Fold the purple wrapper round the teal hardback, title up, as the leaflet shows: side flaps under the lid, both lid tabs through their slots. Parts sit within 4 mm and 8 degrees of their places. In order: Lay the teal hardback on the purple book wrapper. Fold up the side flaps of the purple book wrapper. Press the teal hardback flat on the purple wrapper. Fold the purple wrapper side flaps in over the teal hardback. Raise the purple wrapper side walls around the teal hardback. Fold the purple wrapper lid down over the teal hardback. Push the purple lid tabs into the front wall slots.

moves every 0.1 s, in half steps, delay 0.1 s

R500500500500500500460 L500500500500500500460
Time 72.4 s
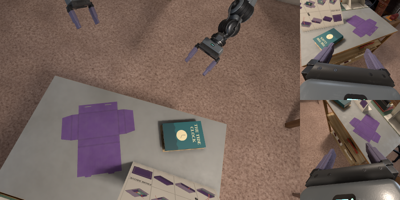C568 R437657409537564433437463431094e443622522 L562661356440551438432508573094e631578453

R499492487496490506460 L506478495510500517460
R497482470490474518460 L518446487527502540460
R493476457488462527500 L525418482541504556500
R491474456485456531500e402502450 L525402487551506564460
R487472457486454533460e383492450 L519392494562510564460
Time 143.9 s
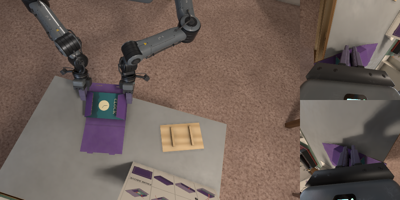C568 R427709338494586449506551586012e380637425 L487709333499586449493449414011e554643396

R559480591516512491500e510452497 L498478576518516503500e528448502
R557482593516512491500e515426495 L498480576518516503500e527448507
R557480593516514489500e520424498 L496480576520514502500e525446507
R557484592517516489500e523428499 L495482575520514502500e517446509
R554482584517514489500e527430500 L493484573520514502500e512446511
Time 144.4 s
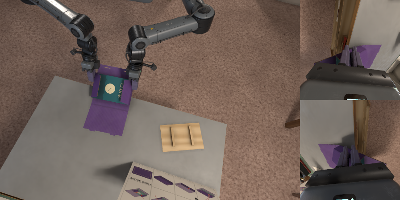C568 R435705365490593465518536591012e381624425 L493705353496593464480464409011e564629398

R552484576522510489500e524438503 L493486573525510501500e500446508
R550486569527504486500e520448504 L494488577531504499500e490448509
R546488555530502483500e516460506 L492490569532502497500e481456506
R540494542531502484500e516476499 L488496556534500496500e470468503
R532518517529502485500e519506488 L481520533534500496500e453480495
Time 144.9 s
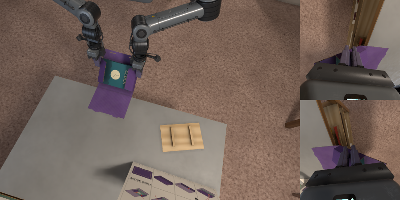C568 R441703387494599489527512596012e385609428 L498703370499599487472488405011e566615401

R527542494526502484500e520530477 L474544512530500497500e439494491
R522546475519500486500 L469546493523500499500e440512489
R517538466512500490500 L465538481515500502500e447522489
R518528461508502491500 L464530477511500503500
R517520459506502492500 L463522475509498503500
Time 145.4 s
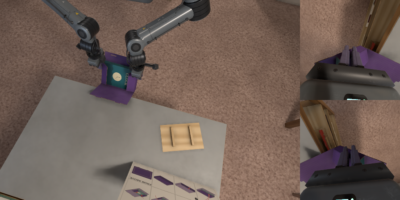C568 R441714387500599512527488596012e389615423 L498713371506599511473512405011e553615399

R515512460506502492500 L464516477507498504500
R516508462504502493500 L465512479507500504500
R516504464502502493500 L463510480507500502500
R517498468500502494500 L466504483
R523496479 L469500495
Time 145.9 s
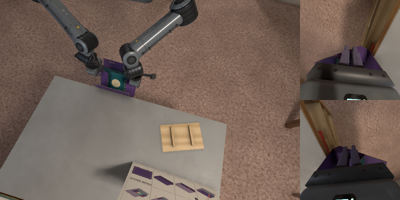C568 R439719380503598519527481594012e395619420 L496718363508598518473519406012e541621397

hold
R526492490498500492500 L475496506502498506500
R526492490
hold
R527492492496502495500 L475496507499500504500
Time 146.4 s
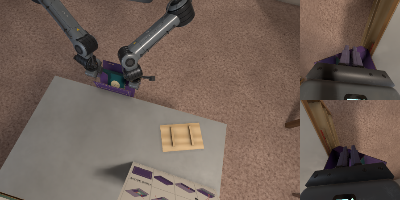C568 R438719378503598520527480594012e396620419 L496719362508598519473520406011e539621397

R531488507491502497500 L479490521493500506500
R536478523483502499500 L484482536486500510500
R538462530475500501500 L487464546479500513500
R538446528471500500500 L486448544475500514500
R533436513469502501500 L480438529473498514500
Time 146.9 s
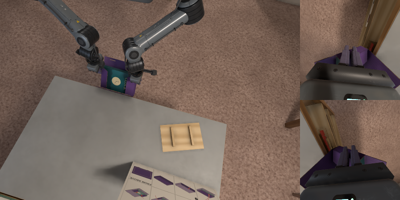C568 R440716384499599510527490596012e390617422 L498716368505599509472510404011e551617398

R526434496468502503500e492452521 L475438514471498515500
R523446479467500502500e501458516 L470448498472500517500
R519462467467498502500 L469464486471500515500
R518482455467496502500 L465484475471496515500e507490504
R514496442467494502500 L463498467471494515500
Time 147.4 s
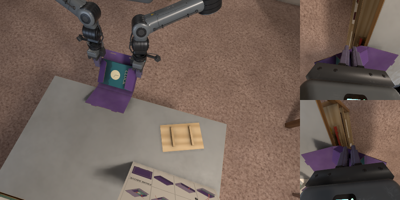C568 R440703385492598483526519595012e386606428 L498703369498598481473481406011e565610403

R513506431467494502500 L463508461471494515500
R512510428465494502500 L461514455471494515500
R509514426465492500500 L459516454469494514500
R505518425465492500500 L455518453469494514500
R498522425466492500500e500528492 L448526453469494514500e464526486
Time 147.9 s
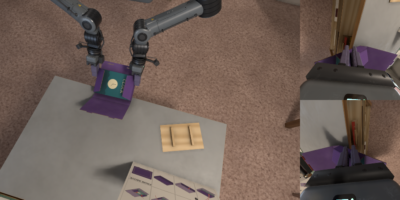C568 R437707368487588455517547587012e387610426 L495707356493588454480453414011e564613401

R498528425466490500500e496530493 L446530453471494513500
R501526435468490499500 L451526461472494512500
R508520450474492497500e488542495 L456522471476496511500
R516514462480496496500e487544498 L463518480484498511500
R519512471486498494500e494536495 L466514483488500510500
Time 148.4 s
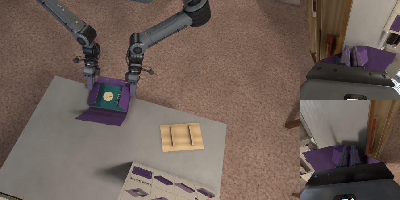C568 R430717351487572432509569572012e383622425 L489717342493572431488431429011e555623397

R523510479490498495500e497530497 L467510489492502509500
R523508487492498494500e499524496 L470508497494502508500
R525506494e499516498
R527504498e503508497 L473502508
R527504498498496494500
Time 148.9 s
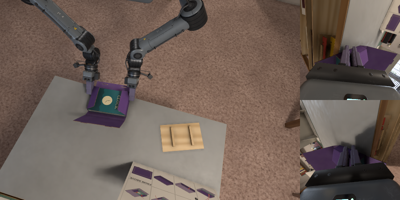C568 R429718347487567427509574566012e382626425 L488719338492567426489426434011e554625397

hold
hold
R517502501 L483502507
R507502502 L495500506
R489500505e474506516 L513498502
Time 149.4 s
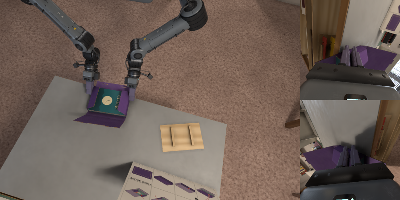C568 R429718347488567427509574566012e381626425 L488719338491567426490426434011e554625397

R469496507499498498505e454512528 L531494499501500502506e542502506
R456488505500496500500e448504536 L544488493500504500500e564506510
R456482499500492500521e449498540 L545484484500510500522e575506515
R465480479501482502500e455494539 L535482471499518498500e571502520
R472482462501472504525e466498531 L520482456499528496526e560506518
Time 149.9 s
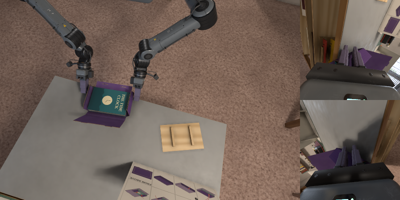C568 R421716348492567426507574567025e370627432 L496716337487567427488426434024e568626399

R474480447499468504500e474504525 L507482441499532496500e541506513
R476480440499466504518e480516516 L499482435499532496518
R480484439501468504500 L494482437499532496500e511510503
R485486442501468504516 L488484441499532496516e502514499
R492484444501468504500 L488486445500532494500
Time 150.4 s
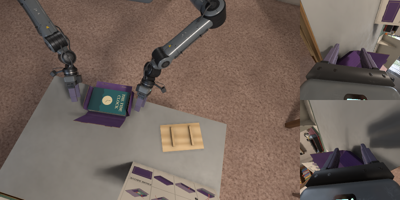C568 R414711334510568427484574566065e365629437 L498711322470567433467426441065e577627402

R496486445502468506515 L484486446500532494515
R499488442502468506500 L481486445500532494500
R505492446502470506500 L483490451500530494500
R503494468501482504500 L489494470499518498500
R502498491 L498500492500506500500
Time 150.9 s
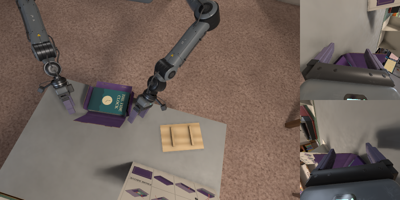C568 R414708318528570434461571559094e372629430 L494708307455570445446429454094e569629399

hold
hold
R502502472 L488502472500502500500
R507504448499498498500 L474504447500504500500
R511504447500496500500 L468504449500504500500
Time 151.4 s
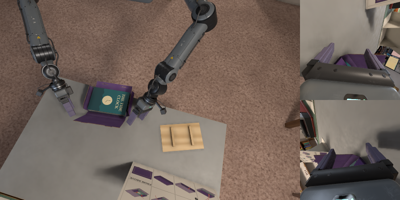C568 R414708315530570435459571558094e376630428 L493708304453570446444429456094e565630398

R513504459 L470504463500504500500
R521508473500498500500 L473508481
R525508484 L474506491500502500500
R519500501501498498500 L482502510502504501500
R517496522505494494500 L490498528507506504500
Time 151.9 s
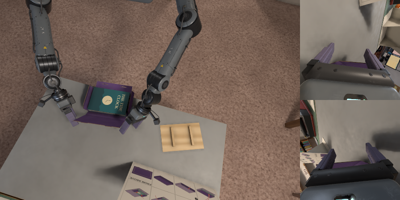C568 R419710305531570436458571557094e387636421 L485710294451570448443430458093e551636396

R521498544510490491500 L493498548512510505500
R524502560516486489500e474476516 L496502564518514505500
R522504566521484487500 L502506570525516505500e535478504
R513504565523486485500 L509504566527514507500
R512504553521492481500 L506502555526508511500
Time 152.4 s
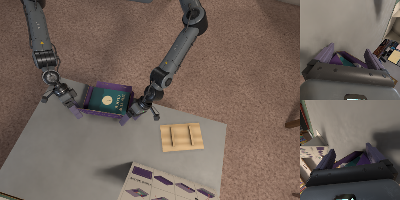C568 R423709317543573448459568561094e381632425 L485710307443574463443432453094e559633397

R514506540518500478500 L502506541525500515500
R516510531518506476500 L498508534524494518500
R516510525515508475500 L494510529522492518500
R520508519513510479500 L489506524517490516500
R524504516510512484500 L482504522514486512500
